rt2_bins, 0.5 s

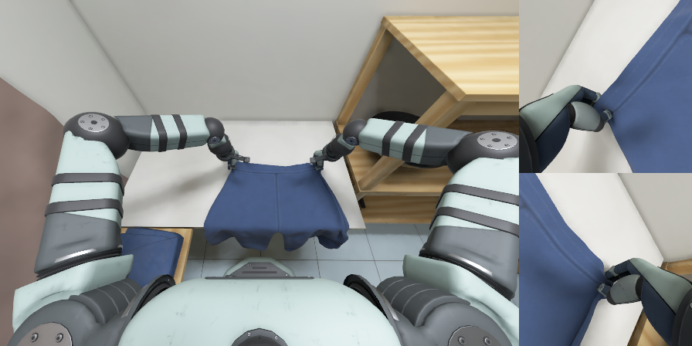R 523 -239 29, -29 -4 -96, 95 9 -29, 0, tips 15 42 101, 20 53 107, 5 50 106, -10 43 103. L 522 104 32, -29 3 -96, -95 11 29, 0, tips 14 -44 99, 20 -51 105, 5 -48 105, -10 -43 102. Base. Head 0 57. Camera 125 0 626, 54 0 -84, 0 -100 0

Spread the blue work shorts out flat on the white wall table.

0 105 110 128 128 128 128 255 128 128 128 128 128 128 128 128 128 128 128 128 105 110 128 128 128 128 255 128 128 128 128 128 128 128 128 128 128 128 128 151 147 128 128 128
